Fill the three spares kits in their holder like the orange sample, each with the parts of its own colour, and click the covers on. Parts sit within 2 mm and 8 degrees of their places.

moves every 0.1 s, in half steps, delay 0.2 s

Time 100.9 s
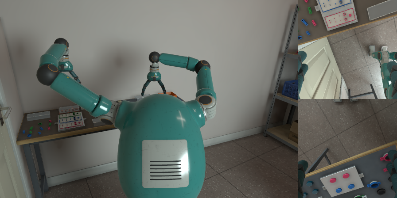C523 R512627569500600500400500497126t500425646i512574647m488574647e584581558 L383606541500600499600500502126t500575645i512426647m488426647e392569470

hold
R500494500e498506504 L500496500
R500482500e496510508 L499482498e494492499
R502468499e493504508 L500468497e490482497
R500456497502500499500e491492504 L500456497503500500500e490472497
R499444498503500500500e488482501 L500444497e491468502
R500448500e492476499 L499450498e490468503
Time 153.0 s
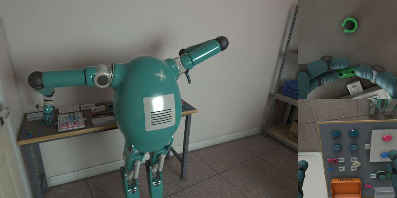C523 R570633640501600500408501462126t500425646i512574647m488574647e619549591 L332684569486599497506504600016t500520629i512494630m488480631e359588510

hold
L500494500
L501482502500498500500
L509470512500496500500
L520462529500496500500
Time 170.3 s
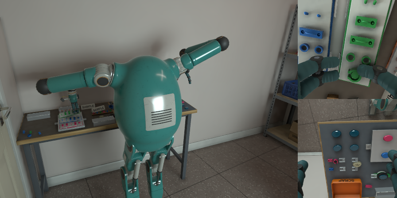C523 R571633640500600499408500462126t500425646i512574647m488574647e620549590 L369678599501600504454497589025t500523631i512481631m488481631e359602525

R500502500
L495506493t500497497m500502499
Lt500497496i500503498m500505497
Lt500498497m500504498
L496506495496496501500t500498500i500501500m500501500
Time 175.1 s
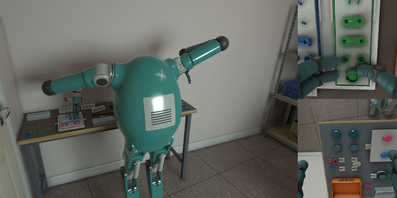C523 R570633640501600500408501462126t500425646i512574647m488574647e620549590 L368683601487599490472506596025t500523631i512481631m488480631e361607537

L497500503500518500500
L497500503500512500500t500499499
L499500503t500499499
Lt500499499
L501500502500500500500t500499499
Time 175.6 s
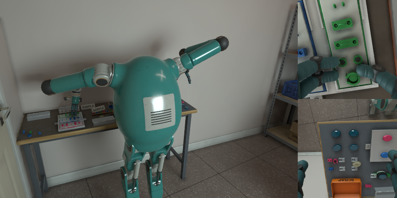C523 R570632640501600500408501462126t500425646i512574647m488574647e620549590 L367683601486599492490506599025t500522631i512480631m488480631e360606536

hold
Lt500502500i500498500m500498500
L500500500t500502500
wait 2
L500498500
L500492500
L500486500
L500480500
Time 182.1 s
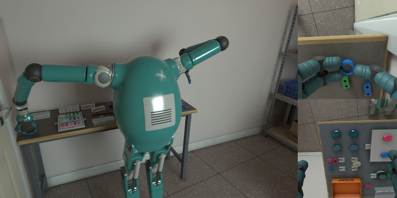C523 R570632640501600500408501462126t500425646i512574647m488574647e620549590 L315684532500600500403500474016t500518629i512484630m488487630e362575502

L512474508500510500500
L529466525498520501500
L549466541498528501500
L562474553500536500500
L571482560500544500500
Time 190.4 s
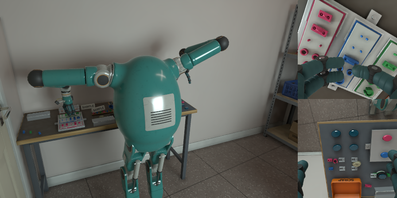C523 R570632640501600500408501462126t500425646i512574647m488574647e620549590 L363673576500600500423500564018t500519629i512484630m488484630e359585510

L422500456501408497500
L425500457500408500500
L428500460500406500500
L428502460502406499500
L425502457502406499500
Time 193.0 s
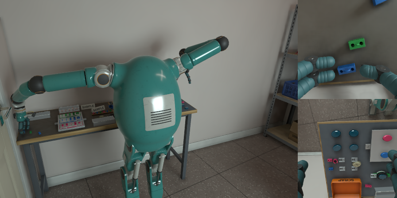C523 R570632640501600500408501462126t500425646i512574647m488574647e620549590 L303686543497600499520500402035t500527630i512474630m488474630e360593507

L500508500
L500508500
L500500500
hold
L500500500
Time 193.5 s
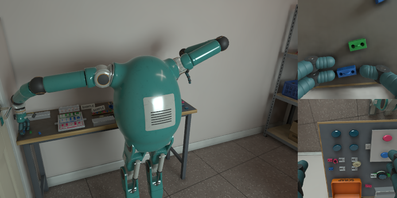C523 R571633640501600500408501462126t500425646i512574647m488574647e620549590 L303688543497600499520500402035t500527629i512474630m488474630e360595508

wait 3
Lt500494500i500504500m500505500
hold
Li500504500m500505500
Lt500497500i500504500m500505500
Li500504500m500505500
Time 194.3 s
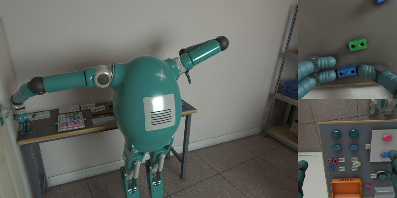C523 R570632640501600500408501462126t500425646i512574647m488574647e620549590 L303688543497600499520500402029t500523630i512477630m488477630e360594508

Lt500503500i500504501m500499500
Li500504501m500499500
Li500505501
Li500505500
Li500505500
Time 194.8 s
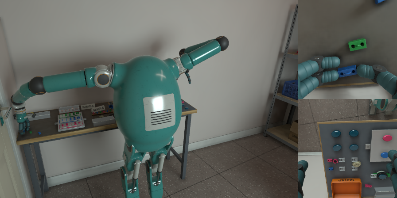C523 R570632640501600500408501462126t500425646i512574647m488574647e620549590 L303688543497600499520500402025t500523630i512482631m488479631e360594508

Li500506500
Li500505500
Li500505500
Li500505500
Li500505500
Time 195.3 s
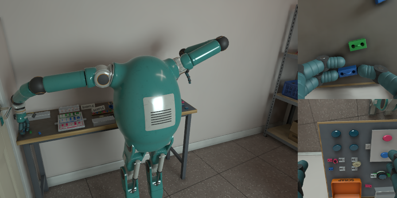C523 R570632640501600500408501462126t500425646i512574647m488574647e620549590 L303688543497600499520500402023t500524630i512489631m488479631e360594508

Lt500495499i500501499m500502499
L500498500t500494499i500501499m500503499
L500494500i500500499m500504499
L500486500i500501499
L500480500t500497499m500504499
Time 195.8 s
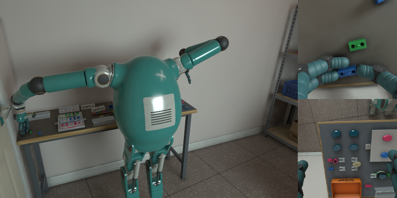C523 R570633640501600500408501462126t500425646i512574647m488574647e620549590 L303688543497600499520500402017t500521629i512494630m488480630e360594508

L500480500
L500488500i500501500m500505499
hold
hold
L503488503500512500500
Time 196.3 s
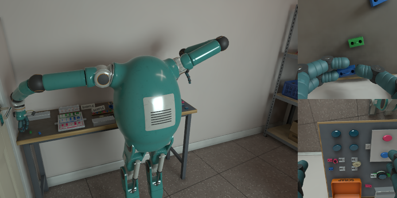C523 R570632640501600500408501462126t500425646i512574647m488574647e620549590 L303684543497600499520500402015t500520630i512495629m488480631e360591507

L509476507500526500500
L522470513500542500500
L537470522500560500500
L546476529501574502500
L552482533501582502500
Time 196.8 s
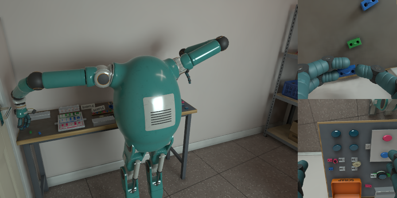C523 R570632640501600500408501462126t500425646i512574647m488574647e620549590 L306680545497600500502500400015t500520630i512495629m488480631e360586505

L552488533498586501500
L549492532498588501500
L549496530500588500500
L548496528500588500500
L544496530500588500500
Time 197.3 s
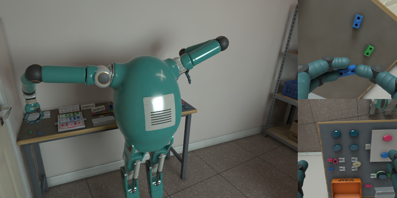C523 R570633640501600500408501462126t500425646i512574647m488574647e620549590 L319675554497600502431499428015t500520630i512495629m488480631e361577504

L544498530500588500500
L546500529500588500500
L546500529500588500500
L547502531501590502500
L547502531501588502500
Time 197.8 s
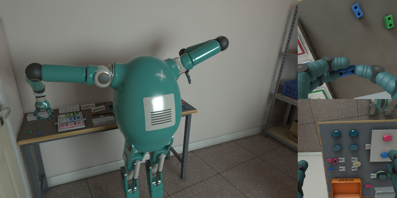C523 R570632640501600500408501462126t500425646i512574647m488574647e620549590 L332674562500600503400500503015t500520630i512495629m488480631e361576504

L549502532500588500500
L550504534500588500500
L553506535500586500500
L555510534500584500500
L549514532500570500500
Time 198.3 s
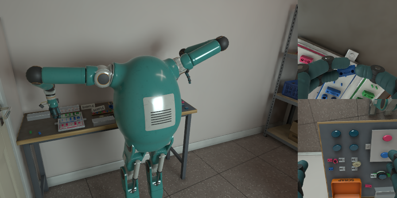C523 R570632640501600500408501462126t500425646i512574647m488574647e620549590 L346675571502600503436499577015t500520630i512495629m488480631e360581506

L541518527500554500500
L524520516500534500500
L511522506500518500500
L503514501
hold
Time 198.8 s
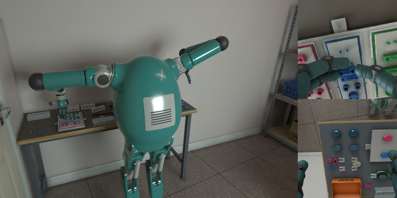C523 R570633640501600500408501462126t500425646i512574647m488574647e620549590 L357679578504600501490499599015t500520630i512495629m488480631e359590510

L500500500
hold
hold
L499504498
L499506498
L499506498
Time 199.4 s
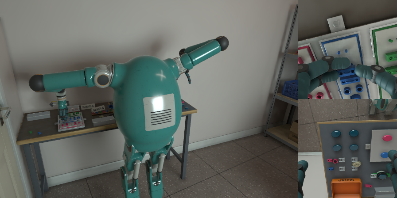C523 R570632640501600500408501462126t500425646i512574647m488574647e620549590 L358681578504600501492499600015t500520630i512495629m488480631e359592510

L499506498
L500506500
L500504500
hold
hold
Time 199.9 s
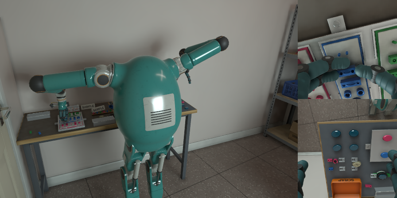C523 R570632640501600500408501462126t500425646i512574647m488574647e620549590 L358683578504600501492499600015t500520630i512495629m488480631e359593510

hold
Lt500498500m500502499
Lt500499500m500501500
Lt500502500i500498500m500498500
Lt500503499i500497500m500497500
Lt500504499i500495500m500496499
Lt500506500i500488501m500494500
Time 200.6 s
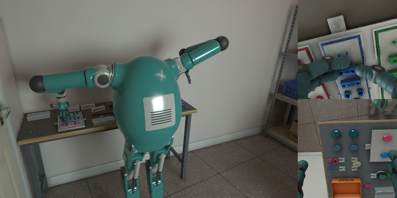C523 R570632640501600500408501462126t500425646i512574647m488574647e620549590 L358683578504600501492499600017t500521630i512495629m488479632e359593510

Lt500502500i500485501m500497500
Li500487501m500501500
hold
Lt500499500
hold
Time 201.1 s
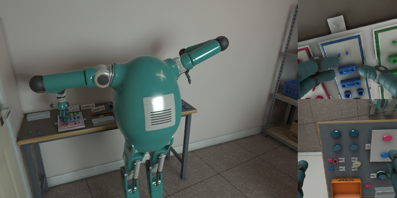C523 R570632640501600500408501462126t500425646i512574647m488574647e620549590 L358683578504600501492499600031t500525629i512479631m488475631e359593510

hold
L497494499
L497480497
L486472482501498502500t500499500
L469474461501494502500
L454482439500490500500
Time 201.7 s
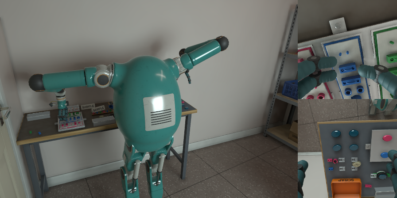C523 R570632640501600500408501462126t500425646i512574647m488574647e620549590 L357680577503600501492499600030t500524629i512477631m488477631e359591510

L442490426500486500500
L438496421499484503500
L438500421499484503500
L438506421499484503500
L438510421499484503500
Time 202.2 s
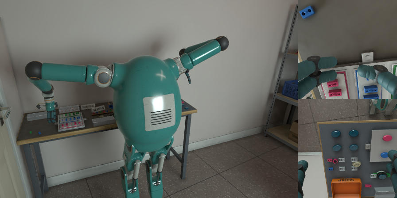C523 R570632640501600500408501462126t500425646i512574647m488574647e620549590 L343676559501600501480499598029t500523629i512477631m488477631e361573504

L445518432498486501500
L457526446498490501500
L475532465500494500500
L490530485
L499520496
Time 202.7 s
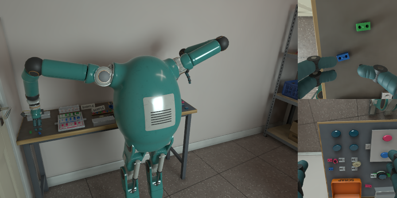C523 R570633640501600500408501462126t500425646i512574647m488574647e620549590 L328681541500600500468500595029t500523629i512477631m488477631e363568502

L499508503
L501502502
hold
hold
L499502498
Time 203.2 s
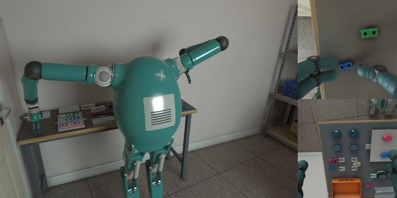C523 R570632640501600500408501462126t500425646i512574647m488574647e620549590 L328685540500600500468500595029t500523629i512477631m488477631e362573501

L499504496500498500500
L498508494
L499510496
L500512500
L501512502
L500510500
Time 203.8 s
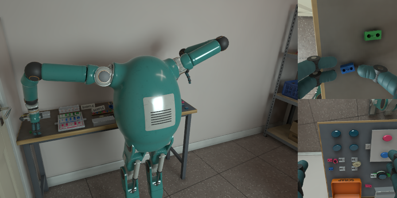C523 R570632640501600500408501462126t500425646i512574647m488574647e620549590 L327686539500600500467500594029t500523629i512477631m488477631e362574501

L500508500
L500500500
hold
hold
hold
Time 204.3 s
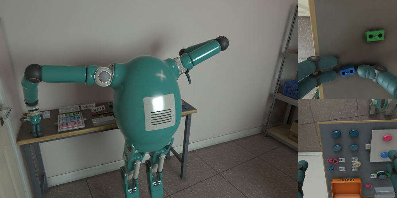C523 R570632640501600500408501462126t500425646i512574647m488574647e620549590 L328688539500600500467500594029t500523629i512477630m488477630e362576500

Lm500501500
hold
Lt500498500i500502500m500503500
Lt500495500i500505500m500505500
Lm500505500
Li500505500m500505500
Lt500497500i500505500m500505500
Li500505500m500505500
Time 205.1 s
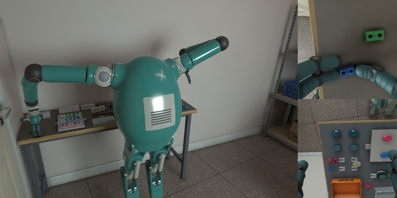C523 R570632640501600500408501462126t500425646i512574647m488574647e620549590 L328688539500600500467500594022t500520629i512481631m488481631e362576500

Lt500502500i500505500m500500499
Li500505500m500500499
Li500505500
Li500505500
Li500505500
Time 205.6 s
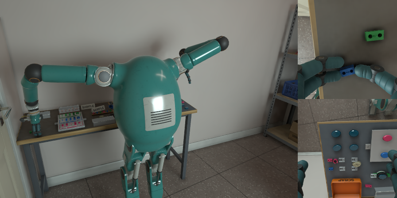C523 R570632640501600500408501462126t500425646i512574647m488574647e620549590 L328688539500600500467500594017t500520630i512488631m488484631e362576500

Li500505500
Lt500497500i500500499m500501500
Lt500495499i500501499m500503500
Lt500493500i500502500m500505500
Lt500498499i500501500m500501499
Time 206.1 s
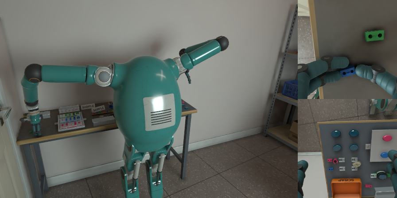C523 R570632640501600500408501462126t500425646i512574647m488574647e620549590 L328688539500600500467500594014t500520630i512494631m488484630e362576500

Lt500498498i500502499m500502498
L499496498t500498498i500501499m500503498
L499490498t500496499i500502500m500505499
L500482500
L501478502
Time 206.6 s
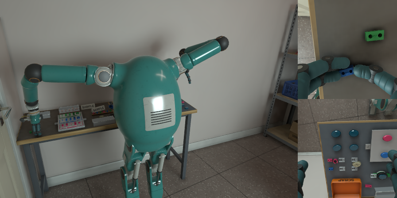C523 R570633640501600500408501462126t500425646i512574647m488574647e620549590 L327688539500600500467500594011t500517629i512495629m488484631e362575500

L501484502
hold
hold
L501488502
L506472509500504500500
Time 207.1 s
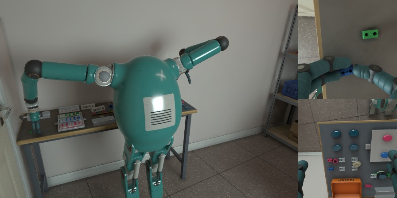C523 R570633640501600500408501462126t500425646i512574647m488574647e620549590 L328684539500600500467500594010t500517630i512497630m488483632e363571501

L517464526500508500500
L530464542500510500500
L539472560500514500500
L547482574498516501500
L552492576500518500500
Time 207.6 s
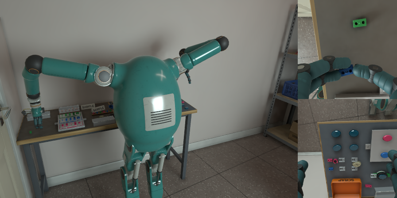C523 R570632640501600500408501462126t500425646i512574647m488574647e620549590 L331677544500600500472500596010t500517630i512497630m488483632e363565504

L550496577500518500500
L551502579500516500500
L547508576500516500500
L540516564500512500500
L532522548500508500500t500498499m500505497
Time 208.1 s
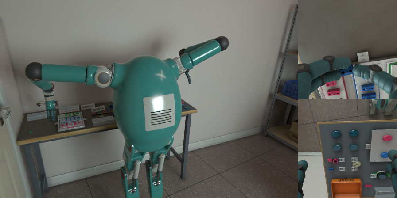C523 R570632640501600500408501462126t500425646i512574647m488574647e620549590 L343674563500600500486500599010t500517630i512497630m488483632e361577504

L519524525500506500500
L506522509
L501514502
hold
hold
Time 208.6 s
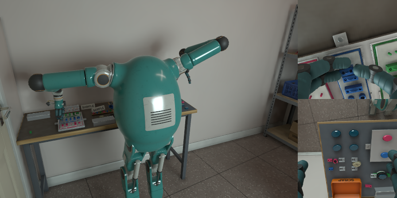C523 R570632640501600500408501462126t500425646i512574647m488574647e620549590 L352680576500600500495500600010t500517630i512497630m488484631e359591509

hold
L499502498
L499506498500502500500
L501508497
L502508499
L500506500
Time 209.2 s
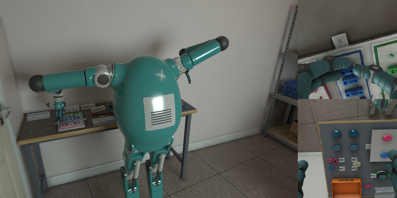C523 R570632640501600500408501462126t500425646i512574647m488574647e620549590 L352682576500600500496500600010t500517630i512497630m488484631e359592509

L498504501
L498504501
L500506500
hold
L500502500
